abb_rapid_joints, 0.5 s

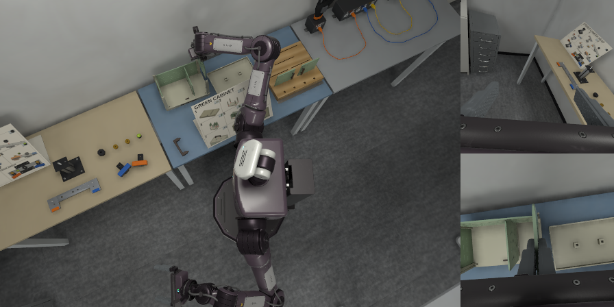R joints 21 132 -49 104 -50 13 -21, 295 -677 1075, 14 -34 -93, -93 -38 0, 3. L joints -26 45 68 143 -74 -10 -67, 427 371 1179, 90 -13 -42, 2 -94 33, 110. Torso joints 761. Base. Camera 173 215 2406, -2 -27 -96, -100 1 2
T_ROB_R: MoveAbsJ [20.9,132.0,-49.0,103.7,-50.3,12.7,-21.5], vmax, fine, tool0;
T_ROB_R: g_MoveTo 3.3;
T_ROB_L: MoveAbsJ [-26.3,45.3,68.4,143.0,-74.2,-10.0,-66.7], vmax, fine, tool0;
T_ROB_L: g_MoveTo 110.0;
Set_torso [761.4];
Set_base [0.0,0.0,0.0];

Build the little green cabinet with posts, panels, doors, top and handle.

T_ROB_R: MoveAbsJ [20.5,130.1,-50.3,103.7,-48.9,10.5,-21.1], vmax, fine, tool0;
T_ROB_R: g_MoveTo 0.0;
Set_base [0.1,0.0,0.0];
